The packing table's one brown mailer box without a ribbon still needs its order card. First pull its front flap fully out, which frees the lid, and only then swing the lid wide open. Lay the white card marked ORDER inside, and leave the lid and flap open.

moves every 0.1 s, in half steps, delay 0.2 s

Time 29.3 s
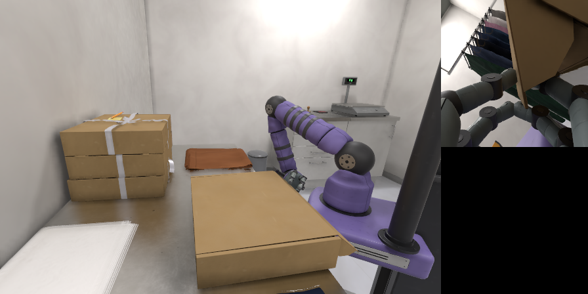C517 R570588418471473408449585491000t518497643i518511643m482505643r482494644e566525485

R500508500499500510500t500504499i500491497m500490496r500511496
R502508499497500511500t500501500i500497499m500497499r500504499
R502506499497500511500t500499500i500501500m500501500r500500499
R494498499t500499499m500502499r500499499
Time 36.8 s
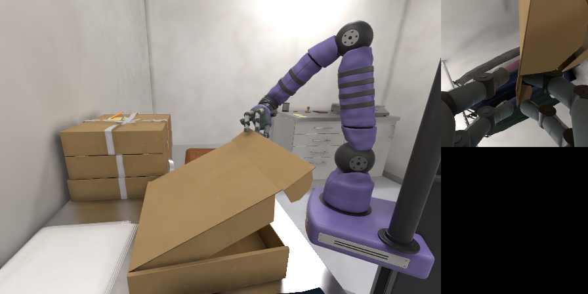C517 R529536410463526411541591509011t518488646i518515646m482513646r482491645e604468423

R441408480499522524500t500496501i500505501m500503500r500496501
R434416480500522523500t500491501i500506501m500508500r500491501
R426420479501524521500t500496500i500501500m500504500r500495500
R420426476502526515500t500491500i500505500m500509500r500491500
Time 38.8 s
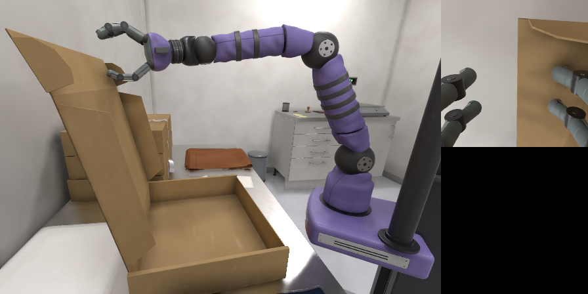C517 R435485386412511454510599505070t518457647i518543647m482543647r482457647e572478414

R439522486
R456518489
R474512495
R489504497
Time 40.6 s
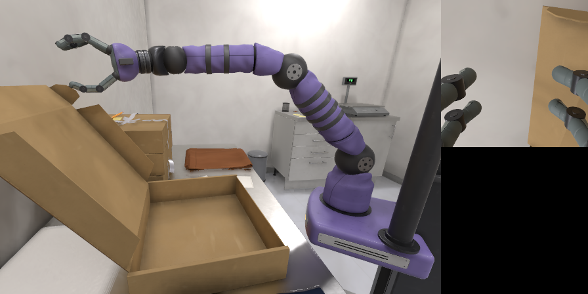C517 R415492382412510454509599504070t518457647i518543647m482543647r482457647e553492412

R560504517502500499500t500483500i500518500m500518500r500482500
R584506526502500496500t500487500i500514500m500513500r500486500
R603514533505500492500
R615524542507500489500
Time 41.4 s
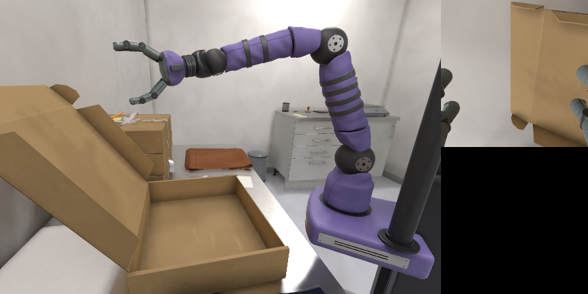C517 R443496391412517455515599508117t518434647i518566647m482565647r482434647e584473417

R606554557510500478500
R602558559511500477500
R599562561513498476500
R596566561512498474500
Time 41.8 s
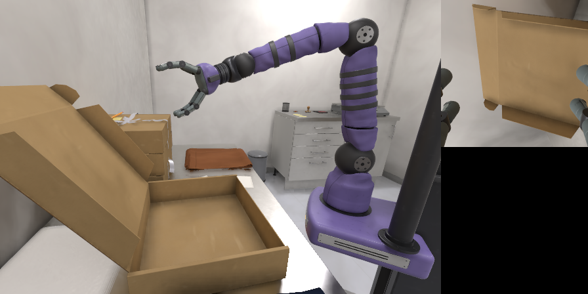C517 R468507403416531457528595515117t518434647i518566647m482565647r482434647e603468418

R592568561512500474500
R591572564514500473500
R588576563514500473500
R584580564514500473500
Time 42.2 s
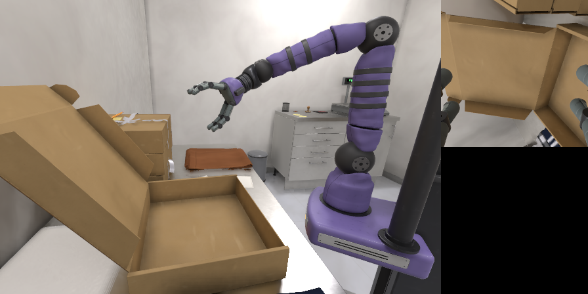C517 R490521416423549460543587523117t518434647i518566647m482565647r482434647e616467417

R581582563514500473500
R578584562514500473500
R574586560513500476500
R571590558511498477500
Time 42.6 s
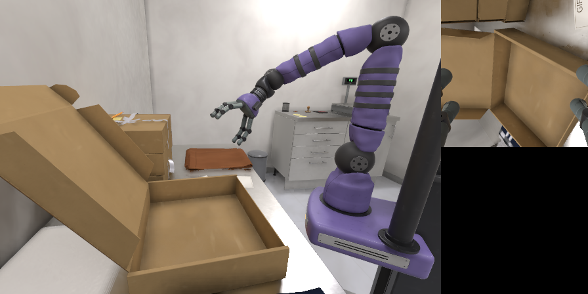C517 R510538429434566466559575531117t518434647i518566647m482565647r482434647e621467416

R571594558511500477500
R565598556511500479500
R560600552510500482500
R552602546509500485500
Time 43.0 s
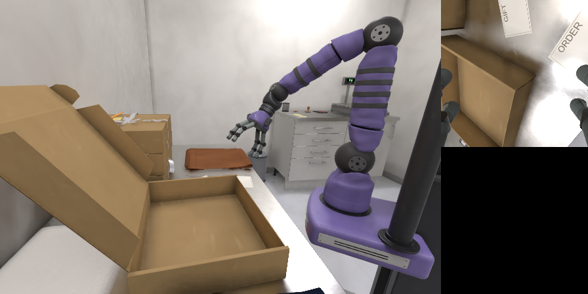C517 R528561444449581473572558537117t518434647i518566647m482565647r482434647e617467418

R545598538505500490500
R535590530503500493500
R524582523e429518541
R513564513e439518535
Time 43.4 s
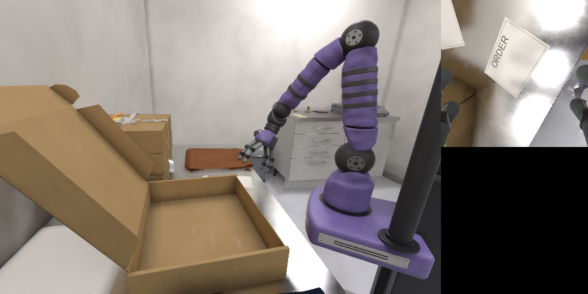C517 R541584454458588477578548541117t518434647i518566647m482565647r482434647e604468426

R506544506e461514524
R504522502e480508513
R502508499
hold
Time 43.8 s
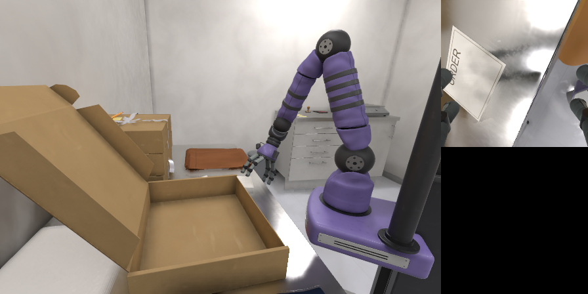C517 R544598458459588478578547541117t518434647i518566647m482565647r482434647e592472434

hold
hold
hold
R493504497
R488510496
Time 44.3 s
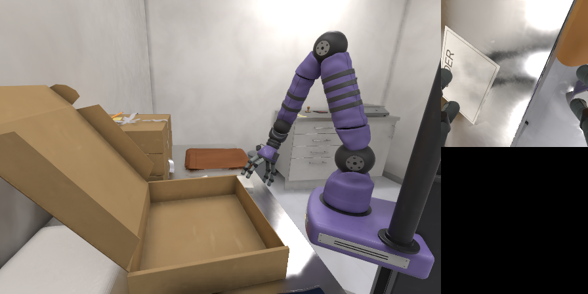C517 R544599458459588478578547541117t518434647i518566647m482565647r482434647e590472434

R487518494
R487524494
R491522496
R497516499
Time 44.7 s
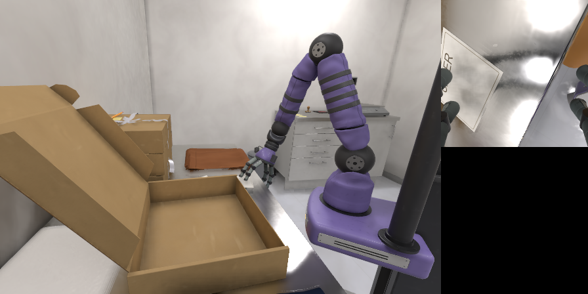C517 R542602457459588478578547541117t518434647i518566647m482565647r482434647e588473435

R504508502501496502500
R508504505500492500500
R515502509501484497500t500503500r500503500
R522502512502478499500
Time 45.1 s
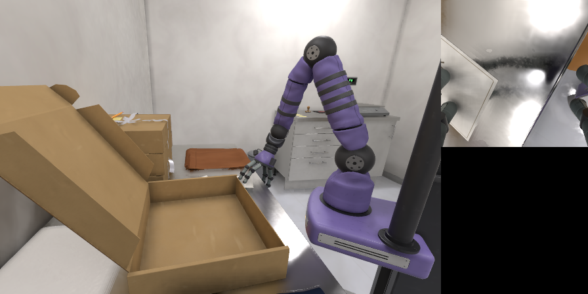C517 R541605457458588477577548542119t518432646i518566647m482565647r482431646e584475438

R525502518500472500500r500505501
R529502520499468498500t500504501r500505501
R529502520501468497500
R528500518502468499500r500505501
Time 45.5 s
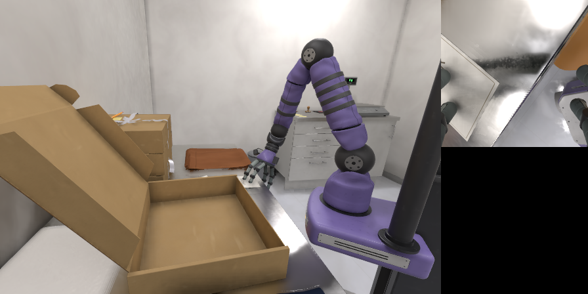C517 R546605460463588470568548555118t518433646i518566647m482565647r482432646e584476441

R524502516502470499500t500504501r500505501
R521502515501474497500t500504501r500505501
R515502509501480497500
R510500505502486499500r500505502
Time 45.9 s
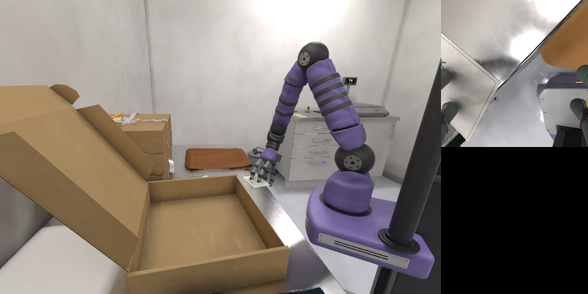C517 R551605463469588463556548568117t519433646i518566647m482565647r482433646e582478445

R507492503500494500500
R504482500t500504501i500498500m500498500r500507501
R507484493498502504500t500503500i500496500m500496500r500503500
R513490487494504506500t500503500r500503500
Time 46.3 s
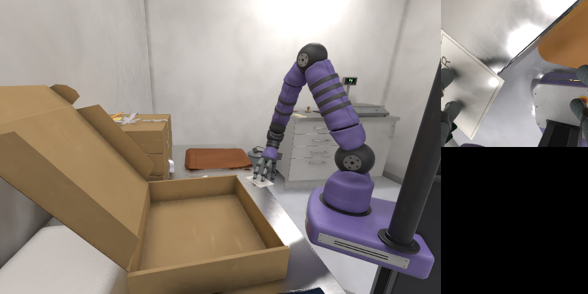C517 R553604464473588460549548573114t519436647i518566647m482565647r482437647e582479446

R515496486493506507500i500496499m500497499r500503499
R514498484491506508500t500504500i500494500m500494500
R517500485490506511500t500507500i500496500m500496500r500504500
R517502485488508512500t500504500i500493500m500494500r500505500
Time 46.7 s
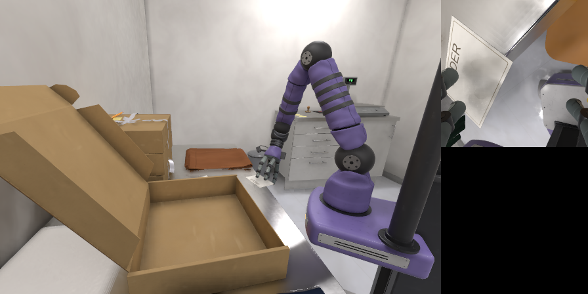C517 R556602461468584457548554569105t519440647i518561647m482561647r482441647e585478446

R514504484487510513500t500508500i500495500r500505500
R510504487485510514500t500507500i500494500m500494500r500507500
R507502489485510514500t500508500i500495500
R503502489486510516500t500506500i500493500m500493500r500505500
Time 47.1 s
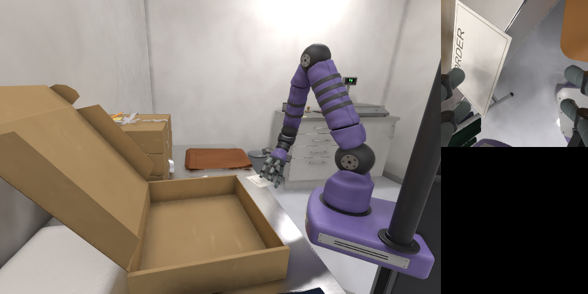C517 R559602458457577452547564561091t519448647i518554647m482555647r482447647e587479450

R500504488484510517500t500505500i500495500m500496500r500505500
R498502489483510518500t500505500i500493500m500494500r500505500
R498502492484510517500t500505500m500495500r500505500
R498502492483512515500t500506500i500493500m500493500r500505500
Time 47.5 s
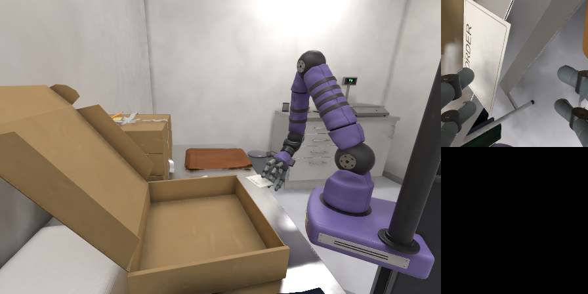C517 R559602455445565448543576549077t519455647i518548647m482549647r482453647e587483459

R496502490483510515500t500505500r500505500
R496500490484510517500t500504500i500495500m500493500r500505500
R498500492486510516500t500505500i500495500r500505500
R498500492485510514500t500505500i500495500m500493500r500505500
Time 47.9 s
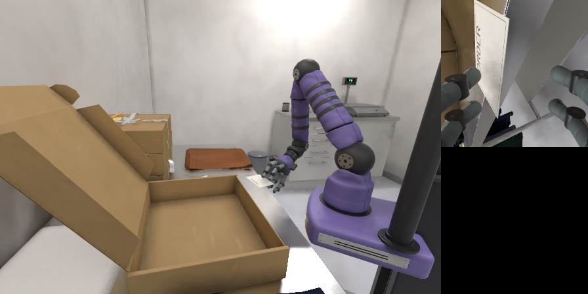C517 R557602453434551445536586536064t519462647i518541647m482542647r482458647e587489468

R496498493485510514500t500505500i500495500r500505500
R497498495487508513500t500505500i500495500m500495500r500507500
R497498495490506511500t500505500i500495500m500495500r500505500
R498496497492506510500t500506500i500495500m500495500r500505500
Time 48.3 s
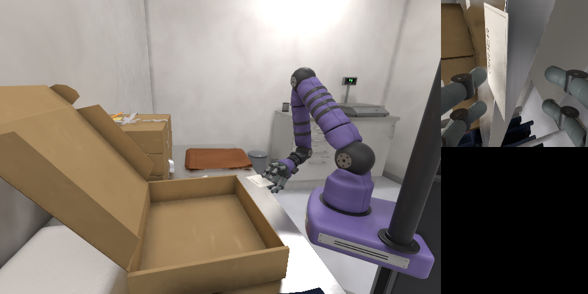C517 R556602452425537446529593523053t519467647i518536647m482535647r482464647e588496477

R498494497492506510500i500495500m500495500r500505500
R498496497493506507500t500506500i500495500m500495500r500505500
R498496497i500495500m500495500r500505500
R501494497497502502500t500506500i500493500m500494500r500507500
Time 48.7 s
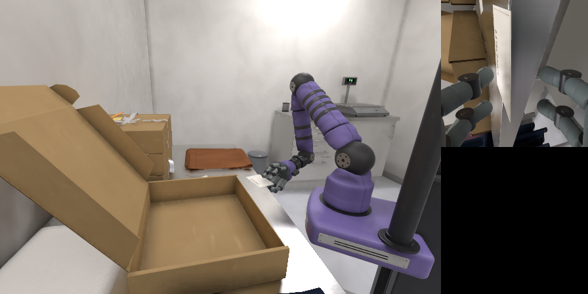C517 R556601451420528447523596516041t519474647i518530647m482530647r482470647e590501483

R499492498m500494500r500505500
R499494498i500495500m500494500r500505500
R499496498i500495500m500495500r500505500
Rt500504499i500495499m500495499r500505499
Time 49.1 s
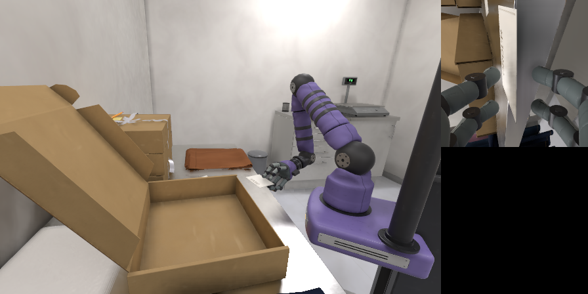C517 R555599450419526448522597514028t519480647i518524647m482524647r482476647e591502483

Rt500501500i500498500m500498500r500502500
Ri500499500r500501500
hold
R501498502500498500500t500499500i500499500
R499498503500496500500t500503500i500497500m500497500r500503500
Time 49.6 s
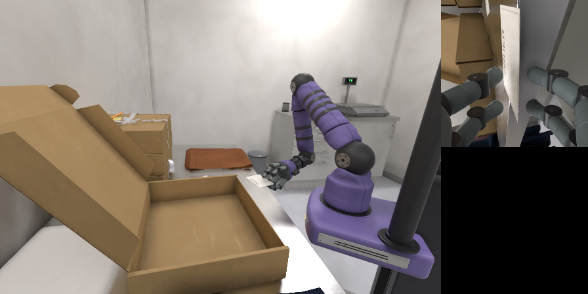C517 R555599450419526448522597514022t519482647i518520646m482519647r482480646e591501483

Rt500506500i500495500m500495500r500505500
Ri500495500m500495500
Rt500506500i500495500m500494500r500505500
Rt500506500i500495500m500494500r500505500
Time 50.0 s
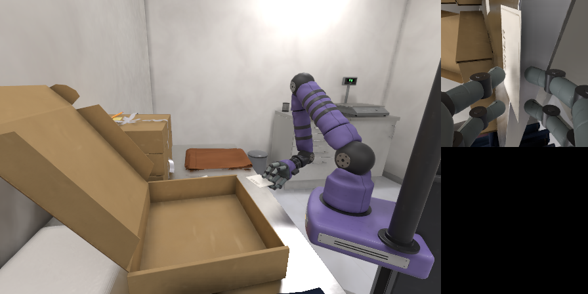C517 R555599451420526447522597514015t519485647i518517647m482516647r482483647e590501483

Rt500506500i500495500m500494500r500505500
Rt500506500i500495500m500494500r500505500
Ri500495500m500494500r500505500
R500498500t500501500i500495500m500495500r500505500
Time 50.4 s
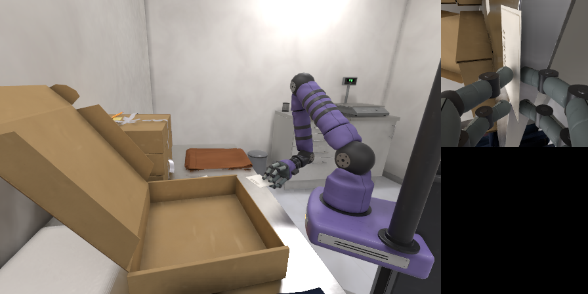C517 R555599451419526447522597514004t519492647i518512647m482511647r482488647e590501483

R500490500500498500500i500495500m500499499r500505500
R497478499500496500500t500506497i500495498m500494497r500504498
R493462500500494500500t500510495i500491495m500490494r500508495
R489448497500492500500t500512494i500488493m500485493r500511493
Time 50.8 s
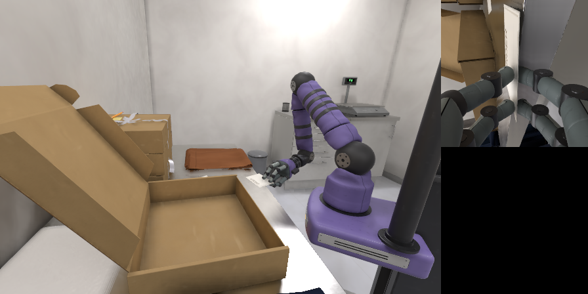C517 R555598451420526446522597514000t519493648i518508647m482507648r482493647e590500482

R479442492500488500500m500487494
R468440489500484500500t500510496r500511495
R459442487500482500500t500509496
R458448486500482500500i500487494
